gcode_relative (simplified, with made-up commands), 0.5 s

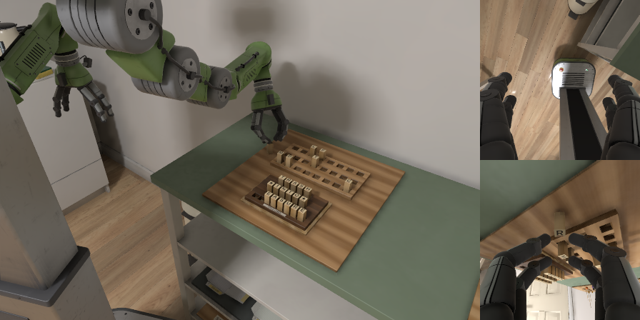R 526 -381 76, -41 -27 -87, 55 -83 0, 23, tips 18 -20 147, 18 20 146, -18 20 146, -18 -20 147. L 359 148 192, 0 0 -100, 0 -100 0, 126, tips 18 74 147, 18 -74 147, -18 -74 147, -18 74 147. Base. Camera -405 -518 665, 79 21 -58, 24 -97 -2

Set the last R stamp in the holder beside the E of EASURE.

T1 G91 G1 X-0.8 Y-0.4 Z-14.6 A0.0 B0.0 C0.0 S23.8
